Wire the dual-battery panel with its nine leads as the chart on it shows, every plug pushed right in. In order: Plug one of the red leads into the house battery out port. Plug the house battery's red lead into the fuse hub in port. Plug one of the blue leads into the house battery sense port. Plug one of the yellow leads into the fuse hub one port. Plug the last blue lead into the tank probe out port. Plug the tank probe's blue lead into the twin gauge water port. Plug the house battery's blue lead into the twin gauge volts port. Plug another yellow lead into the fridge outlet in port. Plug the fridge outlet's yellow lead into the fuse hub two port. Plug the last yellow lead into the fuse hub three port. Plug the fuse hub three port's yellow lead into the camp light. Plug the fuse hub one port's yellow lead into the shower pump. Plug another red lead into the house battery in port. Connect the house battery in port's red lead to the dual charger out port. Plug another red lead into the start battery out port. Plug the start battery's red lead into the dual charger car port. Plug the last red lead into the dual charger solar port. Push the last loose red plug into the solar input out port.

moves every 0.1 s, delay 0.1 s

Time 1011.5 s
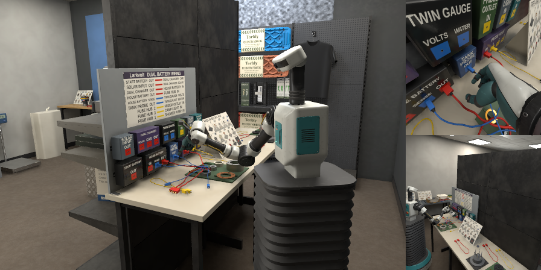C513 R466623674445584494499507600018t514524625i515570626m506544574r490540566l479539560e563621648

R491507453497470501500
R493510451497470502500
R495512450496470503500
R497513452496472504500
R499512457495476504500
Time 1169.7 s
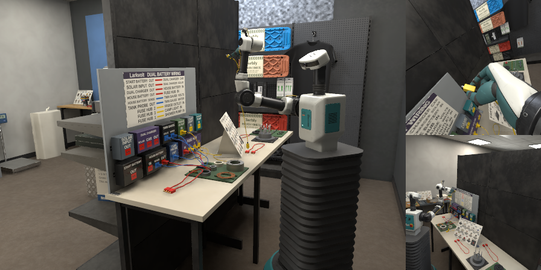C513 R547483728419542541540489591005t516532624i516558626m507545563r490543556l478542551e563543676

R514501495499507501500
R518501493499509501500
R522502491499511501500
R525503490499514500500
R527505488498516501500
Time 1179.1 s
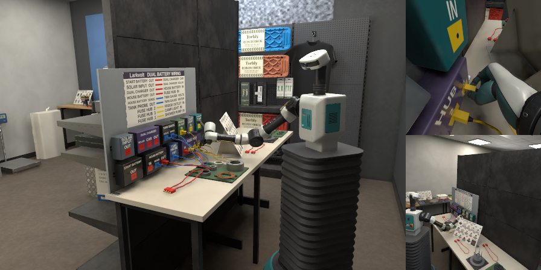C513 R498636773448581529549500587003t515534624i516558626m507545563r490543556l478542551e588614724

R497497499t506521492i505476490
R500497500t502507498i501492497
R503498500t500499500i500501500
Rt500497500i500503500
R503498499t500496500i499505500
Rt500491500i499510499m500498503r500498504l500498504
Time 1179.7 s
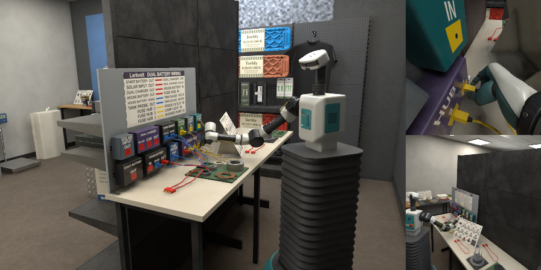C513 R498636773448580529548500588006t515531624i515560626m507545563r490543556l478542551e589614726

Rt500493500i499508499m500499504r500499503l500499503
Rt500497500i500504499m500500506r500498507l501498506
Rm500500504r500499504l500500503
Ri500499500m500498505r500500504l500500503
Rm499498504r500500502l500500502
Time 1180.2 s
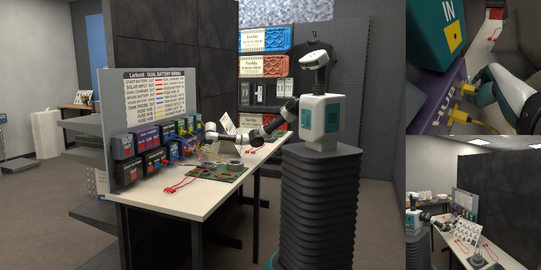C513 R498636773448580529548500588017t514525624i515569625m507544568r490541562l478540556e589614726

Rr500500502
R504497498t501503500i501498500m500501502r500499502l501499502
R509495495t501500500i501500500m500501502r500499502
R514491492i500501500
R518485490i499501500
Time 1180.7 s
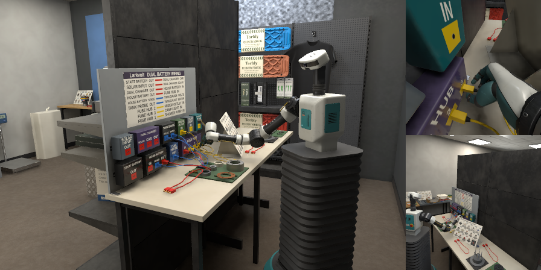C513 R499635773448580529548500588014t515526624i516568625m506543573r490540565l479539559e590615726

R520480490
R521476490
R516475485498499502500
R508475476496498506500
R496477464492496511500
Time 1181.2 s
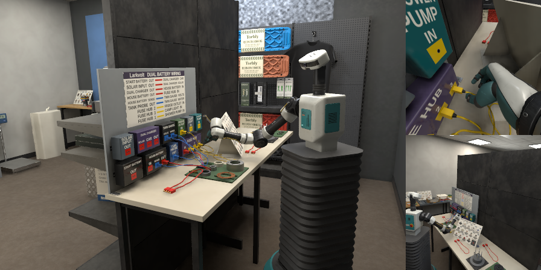C513 R508627768447580528548501588016t515525624i515569625m506543574r490540566l479539559e596617732

R485477453488494517500
R479473447484494521500
R480468446483494523500
R485461450483495523500
R492455455484496522500
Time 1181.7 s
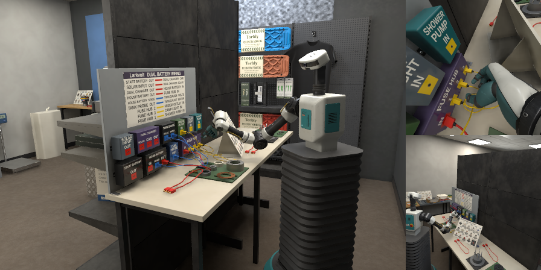C513 R501614745425565508536532588016t515525624i515569625m506543574r490540566l479539559e594619726

R498451461485497520500
R502454467488497518500
R503462474490497514500
R503472481493497510500
R503482488496498506500
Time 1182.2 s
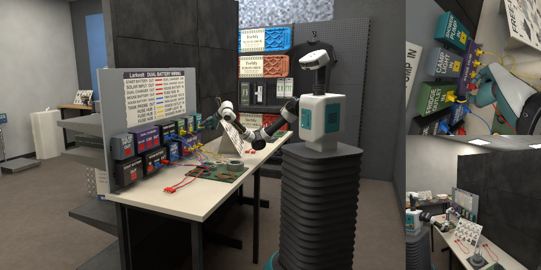C513 R499593727408539491518560578016t515525624i515569625m506543574r490540566l479539559e591618721

R502491494
hold
R501498499500500501500
hold
hold
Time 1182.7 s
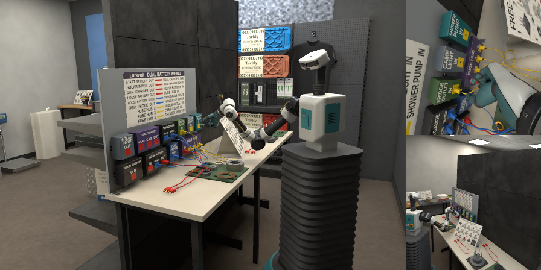C513 R499588724406533488513563576016t515525624i515569625m506543574r490540566l479539559e590618720

B501501500
B503504496
B506511488
B510519480
B515526472
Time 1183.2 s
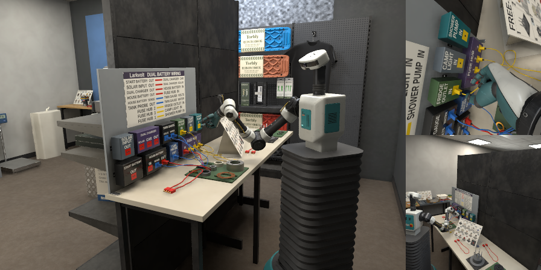C513 R500589725406533490514564576016t515525624i515569625m506543574r490540566l479539559e590618719

B520533464
B524540456
B528546449
B531550444
B534554441
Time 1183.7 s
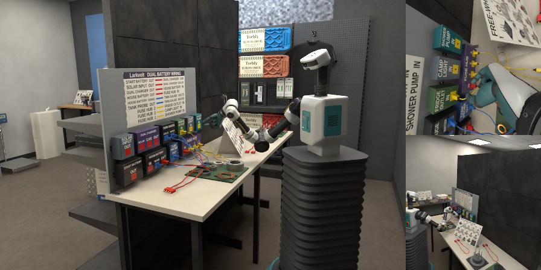C513 R506588726405532503524564573016t515525624i515569625m506543574r490540566l479539559e595618707

B536558436
B537559434
B538561432
B539561432
B538559434
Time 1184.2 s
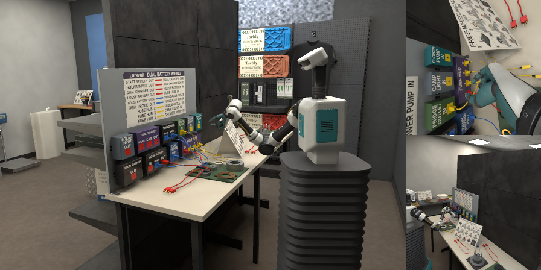C513 R517588726409532525541564566016t515525624i515569625m506543574r490540566l479539559e599618687

B538559434
B535556438
B532552443
B529548447
B526542453
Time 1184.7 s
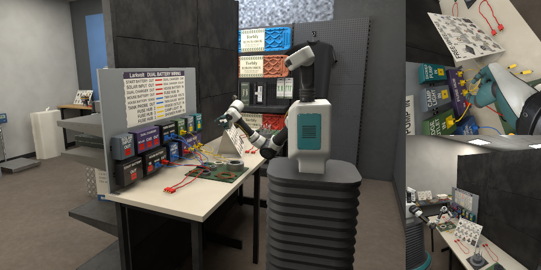C513 R526588723417533545555563554016t515525624i515569625m506543574r490540566l479539559e598618667

B522536460
B518530467
B513523474
B509515483
B504508492
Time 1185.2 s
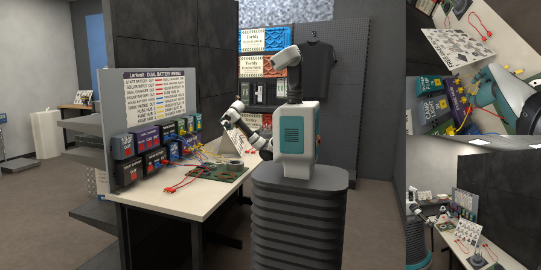C513 R532588721424533557562563546016t515525624i515569625m506543574r490540566l479539559e596618656

hold
hold
hold
hold
hold
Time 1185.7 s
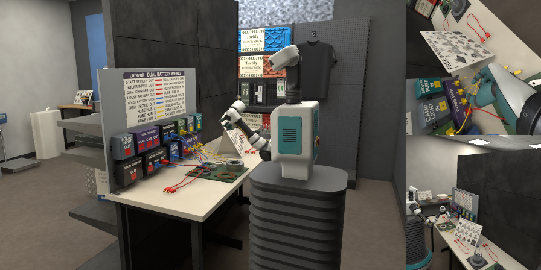C513 R533588721425533558563564545016t515525624i515569625m506543574r490540566l479539559e596618654

hold
hold
hold
R500500500500499497500
R499503502501499492500
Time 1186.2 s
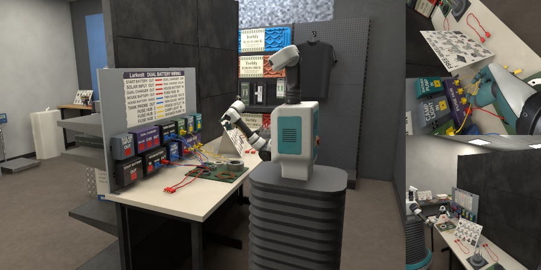C513 R533588721425533558563564545016t515525624i515569625m506543574r490540566l479539559e595618654

R499507505501498486500
R499510506501496482500
R499512508501495477500
R499514508500494472500
R499515507499493470500
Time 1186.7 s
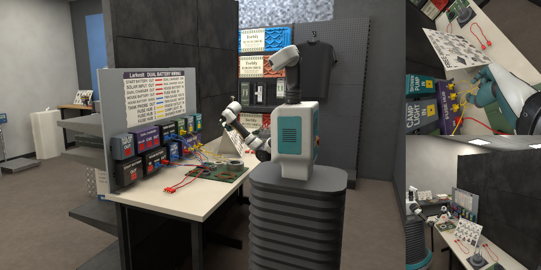C513 R533593724432549555573546550016t515525624i515569625m506543574r490540566l479539559e589617652

R499515505498493470500
R500514504497492471500
R500513503496492471500
R501513503494492471500
R501512502493492472500
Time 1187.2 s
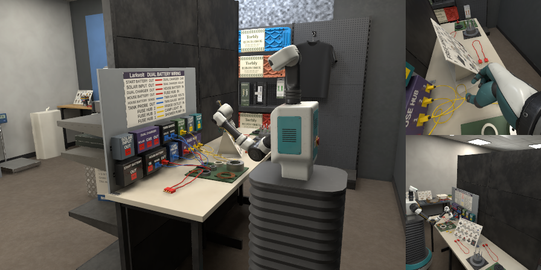C513 R533603727458579545580509559016t515525624i515569625m506543574r490540566l479539559e578615649

R501512501492491472500
R502512501491490472500
R503512501490490473500
R504512501489490474500
R505512502487490474500
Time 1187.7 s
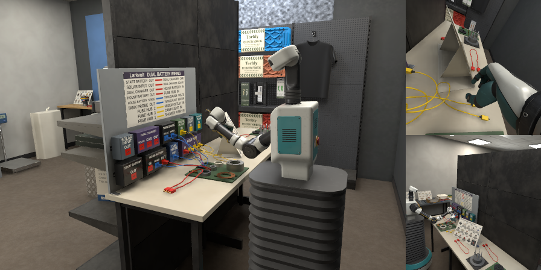C513 R535610727495596529567482572016t515525624i515569625m506543574r490540566l479539559e571610648

R507512502486490475500
R509512502484491477500
R511512500482492478500
R514510497480494479500
R516509493479496481500
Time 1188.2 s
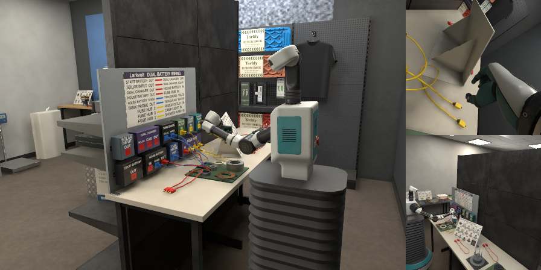C513 R540617728532594507545478587016t515525624i515569625m506543574r490540566l479539559e566604649

R518506490479499484500
R517504488481501487500
R514502488485502491500
R509500490489502494500
R505498494
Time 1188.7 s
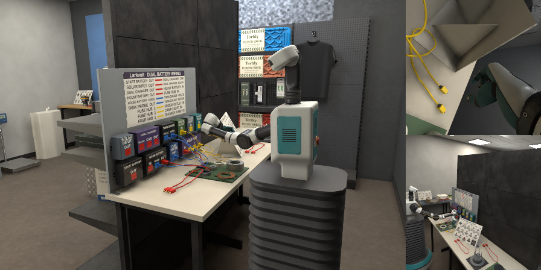C513 R549620723556580479540497592016t515525624i515569625m506543574r490540566l479539559e564598652

hold
R501498498
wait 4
R501498498
hold
hold
R501498499
hold
hold
R506497503501498498500
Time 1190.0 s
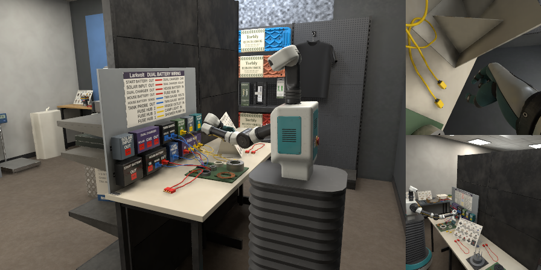C513 R550620722557578475541500591016t515525624i515569625m506543574r490540566l479539559e564597653

R513495508502496495500
R523492516504494491500
R530489522505492487500
R539485526505490482500
R545482528505489478500
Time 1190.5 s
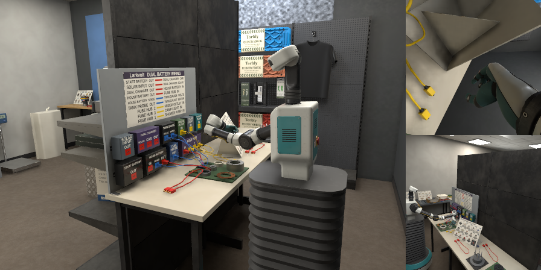C513 R558618728567572482533492594016t515525624i515569625m506543574r490540566l479539559e568600654

R550479527504490475500
R552478525503491473500
R554477522501493471500
R554475520501495470500
R553475518500497470500
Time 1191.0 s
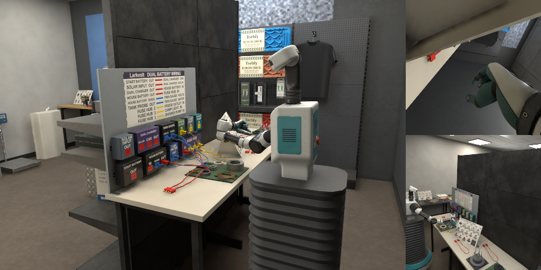C513 R582608743592539499511477597016t515525624i515569625m506543574r490540566l479539559e584607660

R553475516499498469500
R552475514498500469500
R550476513498501469500
R548478512497502470500
R547481511496503470500
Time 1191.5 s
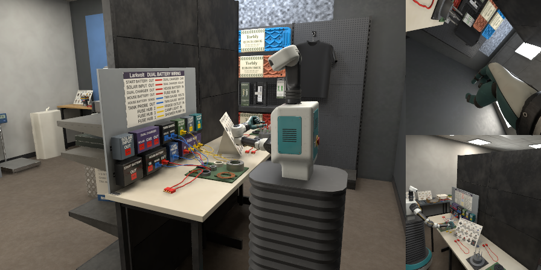C513 R608595752599488501497477597016t515525624i515569625m506543574r490540566l479539559e606609664

R545484509494504470500
R542490508493505471500
R538497507491505472500
R535506506490504472500
R531520504487503473500
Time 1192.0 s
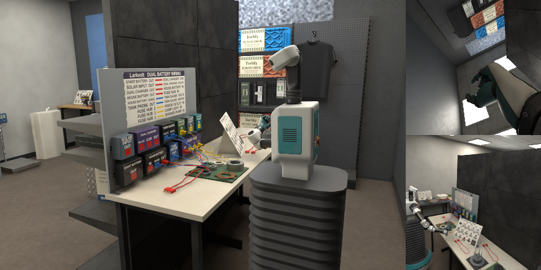C513 R628587758581442498494489599016t515525624i515569625m506543574r490540566l479539559e626605666

R526534501485501475500
R520548498482499478500
R514558496480497482500
R508562494480496487500
R503563492481495491500
